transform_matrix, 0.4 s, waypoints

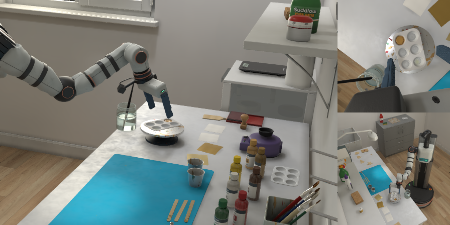R 596 -208 117, 36 4 -93, 13 -99 0, 96. Camera -190 -1655 694, 48 81 -34, 87 -49 5
matrix: 0.924 0.130 0.360 0.596 0.123 -0.991 0.043 -0.208 0.362 0.004 -0.932 0.117; gripper: 0.096

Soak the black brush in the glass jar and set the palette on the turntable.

matrix: 0.925 0.136 0.355 0.588 0.129 -0.991 0.046 -0.209 0.358 0.003 -0.934 0.153
